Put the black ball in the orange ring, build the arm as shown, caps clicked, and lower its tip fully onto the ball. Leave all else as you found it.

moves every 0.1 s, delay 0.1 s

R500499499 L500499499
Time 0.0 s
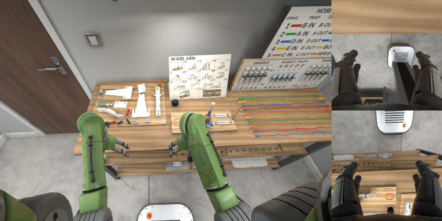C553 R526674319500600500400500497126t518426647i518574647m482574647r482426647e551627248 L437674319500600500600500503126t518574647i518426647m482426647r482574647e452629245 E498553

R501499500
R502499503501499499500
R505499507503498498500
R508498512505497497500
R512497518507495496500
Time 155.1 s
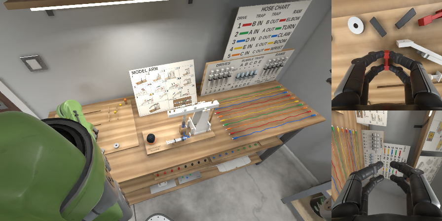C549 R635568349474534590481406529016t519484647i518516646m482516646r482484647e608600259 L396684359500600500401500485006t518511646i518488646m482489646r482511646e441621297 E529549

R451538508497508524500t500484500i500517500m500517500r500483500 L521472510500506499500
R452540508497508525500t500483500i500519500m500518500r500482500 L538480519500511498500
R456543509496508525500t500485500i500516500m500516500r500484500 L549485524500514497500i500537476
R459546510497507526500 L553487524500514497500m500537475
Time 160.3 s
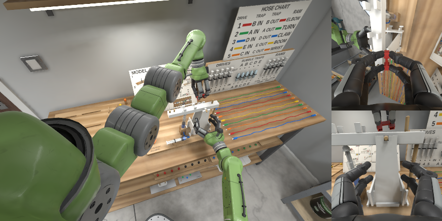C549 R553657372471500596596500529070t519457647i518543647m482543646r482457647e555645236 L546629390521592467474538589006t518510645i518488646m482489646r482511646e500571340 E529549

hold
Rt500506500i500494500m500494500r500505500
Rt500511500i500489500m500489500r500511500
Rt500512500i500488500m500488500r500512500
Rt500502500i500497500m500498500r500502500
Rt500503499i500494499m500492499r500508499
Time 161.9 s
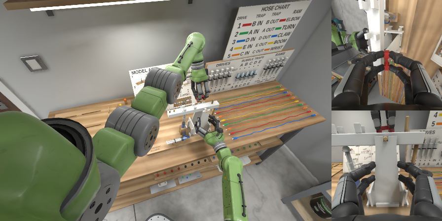C549 R553657372471500596596500529044t519469645i518530645m482535646r482465647e555645237 L546632389521592466475538589006t518510645i518488646m482489646r482511646e500573340 E529549

L499506497
hold
Li500538474r500463476
hold
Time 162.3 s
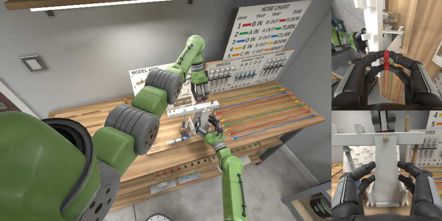C549 R553657372471500596596500529044t519469645i518530645m482535646r482465647e555645237 L546634389521592466475539589006t518510645i518488646m482489646r482511646e500574341 E529549

hold
L499499497
L499498497t500475485m500538474r500463475
L500498495
L501498493
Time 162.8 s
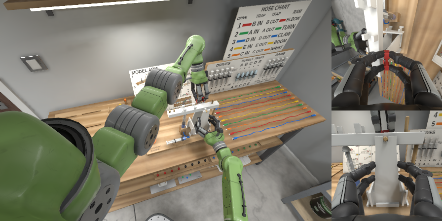C549 R553657372471500596596500529044t519469645i518530645m482535646r482465647e555645237 L546634389521592466475539589006t518511645i518489646m482489646r482511645e500574340 E529549

L501499492501501500500
L503499493504500501500
L505499494507499503500
L505499495507499506500
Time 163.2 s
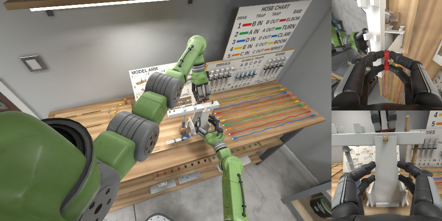C549 R553657372471500596596500529044t519469645i518530645m482535646r482465647e555645237 L547633388520593468475536590006t518511645i518489646m482489646r482511645e501577337 E529549

L505501496504500510500t500474484i500539473m500539473r500462475
L504502496503502511500
L503500495505504507500
L501501496505504503500
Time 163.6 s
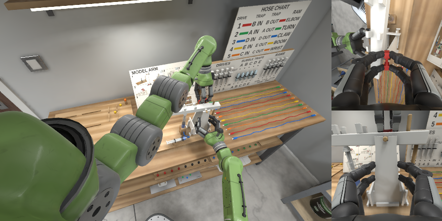C549 R553657372471500596596500529044t519470645i518530645m482535646r482465647e555645237 L549634387508597476472526592006t518511645i518489645m482489646r482511645e505577335 E529549

L498501499504502501500t500473484m500539472r500461474
L496501500504500501500i500540472r500461473
L495502500506499502500
L496501499506499502500m500540471
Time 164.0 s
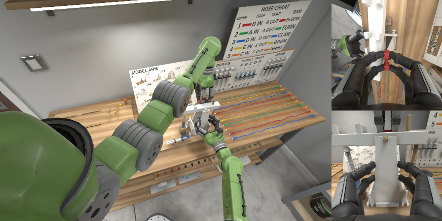C549 R553657372471500596596500529044t519469645i518530645m482535646r482465647e555645237 L549634387504598482474518595006t518511645i518489645m482489646r482511645e506580333 E529549

L498500498
hold
L499499499501500500500
hold
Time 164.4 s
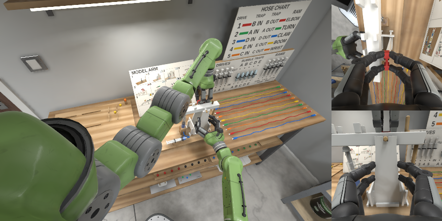C549 R553657372471500596596500529044t519469645i518530645m482535646r482465647e555645237 L548634388503599488473513595006t518511645i518489645m482490646r482511645e506584330 E529549

hold
Lt500485493i500523488m500522488r500478489
Lt500499500i500501500m500501500r500499500
Lt500501500i500499500m500499500r500501500
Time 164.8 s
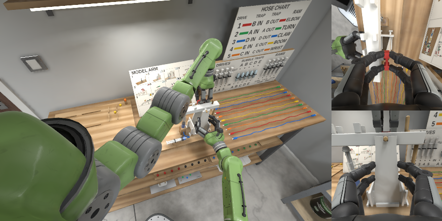C549 R553657372471500596596500529044t519469645i518530645m482535646r482465647e555645237 L548634388502599488473512595007t518511646i518488646m482489646r482512646e506584330 E529549

Lt500501500i500499500m500499500r500501500
Lt500501499i500499499m500499499r500501499
Lt500502499i500498499m500498499r500501499
Lt500506500i500494500m500493500r500505500
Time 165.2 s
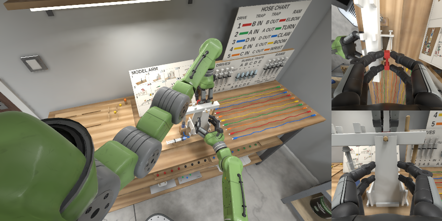C549 R553657372471500596596500529044t519469645i518530645m482535646r482465647e555645237 L548634388502599488473512595011t518514646i518487646m482487646r482515646e506584330 E529549

Lt500507501i500492501m500491501r500506501
Lt500504501i500491502m500490502r500504501
Li500492502m500491502
Li500493502m500491502
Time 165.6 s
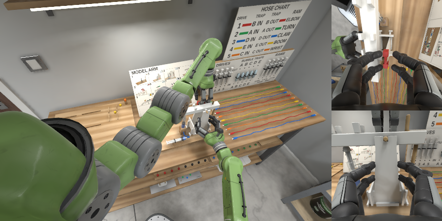C549 R553657372471500596596500529044t519469645i518530645m482535646r482465646e555645237 L548634388502599488473512595022t518520646i518482646m482483645r482519646e506584330 E529549

Li500493502
Lm500492502
Rt500510498i500483496 Lm500492502
hold
L500500498m500492502
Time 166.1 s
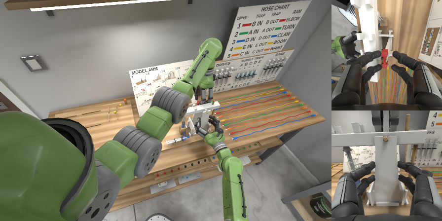C549 R553657371471500596596500529044t519469645i518530645m482535646r482465646e555645236 L548634388502599489473512595024t518520647i518480646m482481646r482520646e506584330 E529549

L500498499
L500497499i500495502
Lm500493502
L500496497504500501500i500499500m500497501
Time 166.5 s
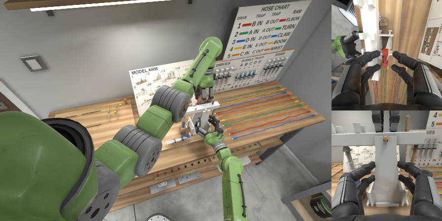C549 R553657372471500596596500529044t519469646i518530645m482535646r482465647e555645237 L548633388503599488473512595027t518520647i518477647m482477647r482520646e506583331 E529549

L501492495510499502500i500499500
L500489496510498502500i500502499m500501500
L498490501505499502500i500503499m500504499
L497495507m500505499
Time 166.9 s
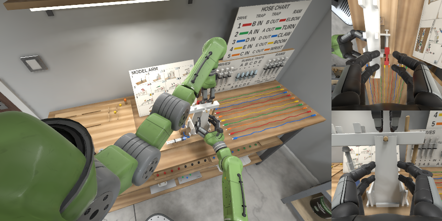C549 R553657372471500596596500529044t519469646i518530645m482535646r482465647e555645237 L548630388500600500471500596027t518520647i518477647m482475648r482520646e506587326 E529549

L495501510500500500500i500502500
L496504508
L498505503
L499503499
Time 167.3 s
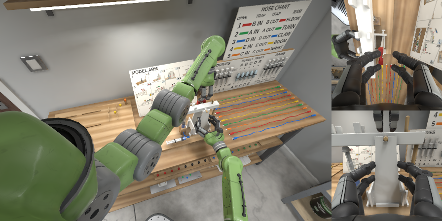C549 R553657372471500596596500529044t519469646i518530645m482534646r482465647e555645237 L547631392500600500471500596025t518520647i518480647m482479647r482520647e506586328 E529549

hold
hold
hold
hold
hold
